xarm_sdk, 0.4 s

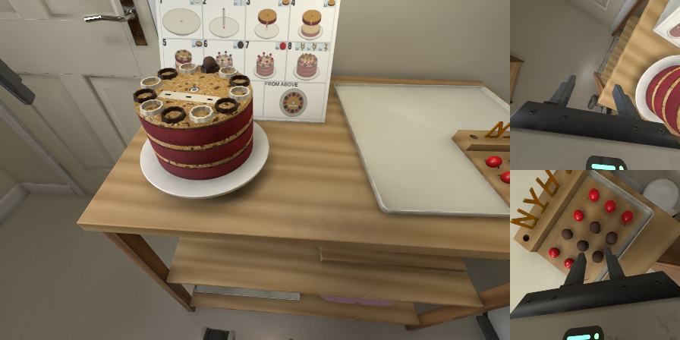R 420 -503 59, 37 -29 -88, -61 -80 0, 34. L 372 421 182, 25 7 -97, 26 -97 0, 68. Base. Camera 118 9 355, 66 8 -74, 11 -99 0
right.set_servo_cartesian([419.5, -503.4, 59.1, 179.9, -28.1, -37.2])
right.set_gripper_position(265)
left.set_servo_cartesian([372.2, 420.9, 182.4, -179.9, -15.0, 15.1])
left.set_gripper_position(529)
base.move(0.0, 0.0, 0.0)

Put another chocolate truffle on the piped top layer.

right.set_servo_cartesian([419.3, -506.0, 30.3, 179.9, -28.2, -37.2])
left.set_servo_cartesian([372.0, 420.9, 182.4, -179.9, -15.0, 15.1])
